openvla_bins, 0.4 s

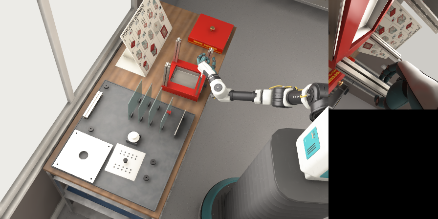R 239 -279 1843, 31 -81 50, -95 -31 9, 39, tips 15 20 124, 24 74 126, 6 74 125, -10 41 65, -21 39 60. Base. Camera 1583, 8 -51 -86

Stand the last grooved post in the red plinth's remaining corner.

128 88 82 95 113 149 103 128 128 128 128 128 128 128 128 128 128 128 128 128 128 128 128 128 128
